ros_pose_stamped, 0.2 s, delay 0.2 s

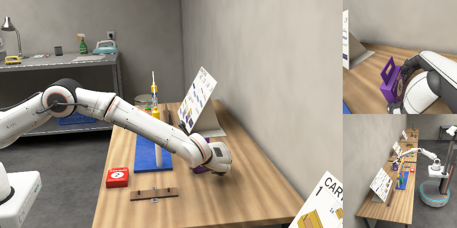R 813 98 35, -20 69 -69, 96 29 1, 71, tips 21 18 176, 34 110 178, 9 110 178, -14 57 91, -30 56 81. Base. Camera 605 -1061 616, 8 95 -31, 99 -10 -5
pose: {position: {x: 0.8128, y: 0.0984, z: 0.0354}, orientation: {x: -0.544, y: -0.741, z: -0.238, w: 0.312}}
gripper: {position: 0.0712}
thumb: {thumb_x: 0.0213, thumb_y: 0.0177, thumb_z: 0.1764}
index: {index_x: 0.0336, index_y: 0.1103, index_z: 0.1778}
middle: {middle_x: 0.0088, middle_y: 0.1101, middle_z: 0.1776}
ring: {ring_x: -0.0139, ring_y: 0.0572, ring_z: 0.0906}
little: {little_x: -0.0301, little_y: 0.0560, little_z: 0.0814}
base: {forward: 0.0000, left: 0.0000, turn_left: 0.000}

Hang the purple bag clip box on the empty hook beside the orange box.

pose: {position: {x: 0.8046, y: 0.0958, z: 0.0835}, orientation: {x: -0.593, y: -0.706, z: -0.244, w: 0.302}}
gripper: {position: 0.0562}
thumb: {thumb_x: 0.0219, thumb_y: 0.0281, thumb_z: 0.1761}
index: {index_x: 0.0328, index_y: 0.1043, index_z: 0.1778}
middle: {middle_x: 0.0088, middle_y: 0.1037, middle_z: 0.1771}
ring: {ring_x: -0.0138, ring_y: 0.0577, ring_z: 0.0844}
little: {little_x: -0.0294, little_y: 0.0575, little_z: 0.0764}
base: {forward: 0.0000, left: 0.0001, turn_left: 0.000}
